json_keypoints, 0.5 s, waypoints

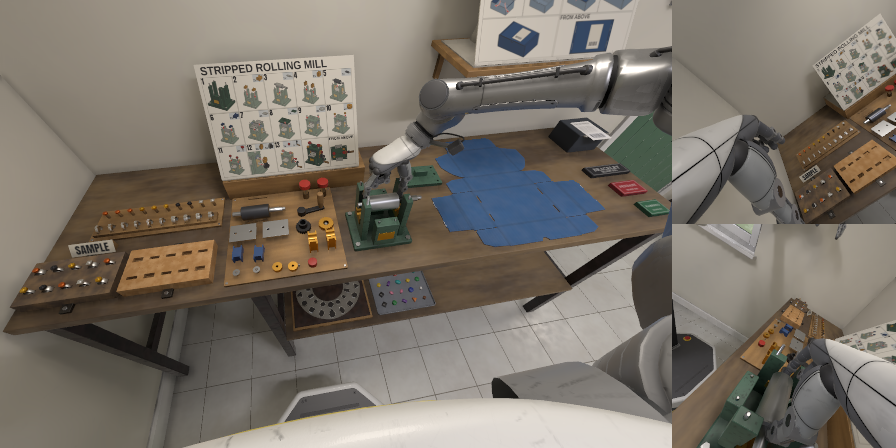R 572 -206 131, -10 1 -99, 0 100 1, 48, tips 12 8 134, 18 96 136, 7 48 68, -11 46 60. L 436 516 445, 0 0 -100, -100 0 0, 104, tips 9 10 133, 25 -112 135, 6 -113 135, -11 -113 131. Base. Head -9 51. Camera 131 -11 603, 61 -10 -78, -16 -99 0
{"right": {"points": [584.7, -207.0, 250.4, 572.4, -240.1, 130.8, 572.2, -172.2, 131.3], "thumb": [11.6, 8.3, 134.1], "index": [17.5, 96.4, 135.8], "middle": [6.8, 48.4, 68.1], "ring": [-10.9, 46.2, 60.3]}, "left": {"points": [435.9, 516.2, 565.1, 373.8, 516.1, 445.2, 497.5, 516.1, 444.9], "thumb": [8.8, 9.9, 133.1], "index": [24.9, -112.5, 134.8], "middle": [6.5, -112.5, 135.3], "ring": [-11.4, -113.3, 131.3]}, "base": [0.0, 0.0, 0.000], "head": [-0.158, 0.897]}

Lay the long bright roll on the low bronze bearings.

{"right": {"points": [583.8, -207.2, 224.9, 572.3, -233.0, 105.3, 572.4, -180.1, 105.6], "thumb": [18.7, 52.3, 124.1], "index": [20.5, 50.6, 126.8], "middle": [6.8, 47.4, 69.5], "ring": [-10.8, 44.8, 61.9]}, "left": {"points": [434.6, 516.4, 565.6, 372.6, 516.3, 445.7, 496.3, 516.4, 445.5]}, "base": [0.1, 0.6, 0.001]}
